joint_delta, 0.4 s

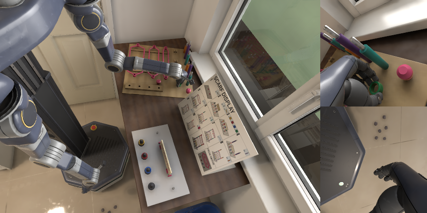R joints 71 1 -70 17 -12 -38 31, 66 -224 464, -81 12 -58, 50 -38 -78, 96, tips 15 -12 123, 21 106 124, 4 106 125, -13 107 122, -28 104 102. L joints 46 21 -42 72 -20 -72 68, 493 413 771, 0 0 -100, -38 -93 0, 21, tips 15 -29 124, 21 -65 125, 4 -65 126, -12 -60 122, -28 -61 109. Torso joints 636. Base. Camera 425 -333 1656, -1 53 -85, 97 22 12

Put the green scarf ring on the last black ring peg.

Rt500500500 L500501502512502489493486t500493498i500505499m501504499l500499500 B500500500
